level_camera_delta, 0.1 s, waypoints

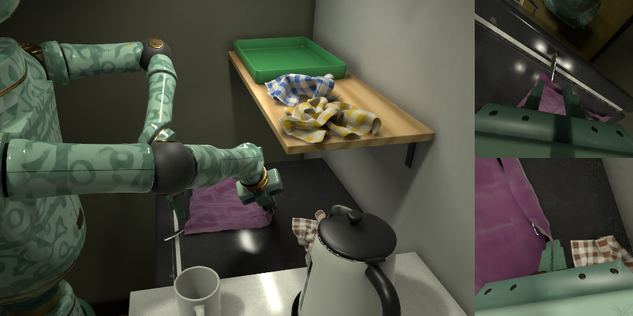R 84 633 877, 36 86 36, 92 -38 -1, 2. L -164 612 831, 12 99 7, -51 0 86, 38. Base. Camera 679, -1 48 87, 100 1 0

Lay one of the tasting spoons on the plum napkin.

R500500500500500500498 L495520485500491500500 B500500500
